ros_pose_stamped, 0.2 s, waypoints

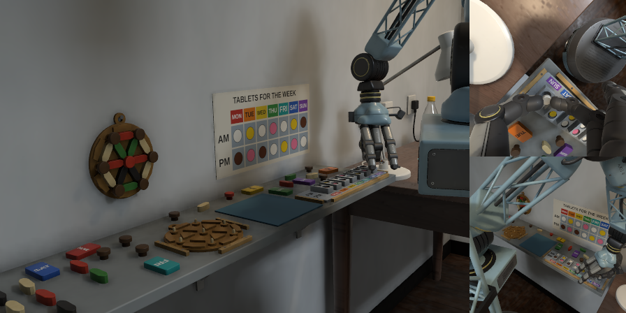R 310 -485 40, -5 11 -99, -38 92 12, 10, tips 0 -19 158, 30 106 171, 0 14 160, -30 106 170. Camera 169 947 340, 37 -91 -19, -93 -37 -4
pose: {position: {x: 0.3103, y: -0.4853, z: 0.0396}, orientation: {x: 0.195, y: -0.979, z: -0.060, w: 0.012}}
gripper: {position: 0.0100}
thumb: {thumb_x: 0.0000, thumb_y: -0.0194, thumb_z: 0.1578}
index: {index_x: 0.0303, index_y: 0.1057, index_z: 0.1707}
middle: {middle_x: 0.0000, middle_y: 0.0139, middle_z: 0.1599}
ring: {ring_x: -0.0303, ring_y: 0.1061, ring_z: 0.1703}

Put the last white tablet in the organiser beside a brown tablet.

pose: {position: {x: 0.3107, y: -0.4846, z: 0.0314}, orientation: {x: 0.195, y: -0.979, z: -0.060, w: 0.012}}
gripper: {position: 0.0000}
thumb: {thumb_x: 0.0000, thumb_y: -0.0181, thumb_z: 0.1570}
index: {index_x: 0.0303, index_y: 0.1067, index_z: 0.1697}
middle: {middle_x: 0.0000, middle_y: 0.0109, middle_z: 0.1589}
ring: {ring_x: -0.0303, ring_y: 0.1071, ring_z: 0.1703}
